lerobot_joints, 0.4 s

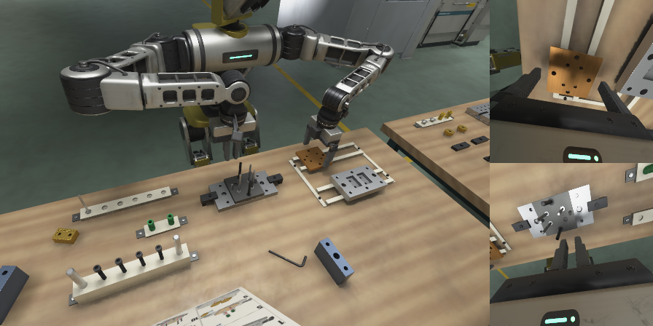R joints 101 41 -96 126 -82 86 -92, 333 -117 134, 1 0 -100, -6 -100 0, 15. L joints 88 59 -99 128 82 -82 -22, 338 206 49, 0 0 -100, 100 -3 0, 110. Torso joints 409. Base. Camera 813 -338 627, -62 35 -70, 42 90 8
{"right_j1.pos": 101.2, "right_j2.pos": 40.8, "right_j3.pos": -95.5, "right_j4.pos": 125.8, "right_j5.pos": -82.3, "right_j6.pos": 86.4, "right_j7.pos": -92.2, "right_grip.pos": 13, "left_j1.pos": 87.5, "left_j2.pos": 58.8, "left_j3.pos": -99.4, "left_j4.pos": 127.9, "left_j5.pos": 81.6, "left_j6.pos": -81.6, "left_j7.pos": -21.7, "left_grip.pos": 100, "t1.pos": 409.2, "forward.pos": 0.0, "left.pos": 0.0, "turn_left.pos": 0.0}

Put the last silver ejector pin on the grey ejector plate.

{"right_j1.pos": 103.9, "right_j2.pos": 64.1, "right_j3.pos": -97.3, "right_j4.pos": 132.2, "right_j5.pos": -82.2, "right_j6.pos": 89.6, "right_j7.pos": -101.7, "right_grip.pos": 13, "left_j1.pos": 87.4, "left_j2.pos": 58.7, "left_j3.pos": -99.5, "left_j4.pos": 127.9, "left_j5.pos": 81.5, "left_j6.pos": -81.6, "left_j7.pos": -21.7, "left_grip.pos": 100, "t1.pos": 410.0, "forward.pos": -0.1, "left.pos": 0.0, "turn_left.pos": 0.0}
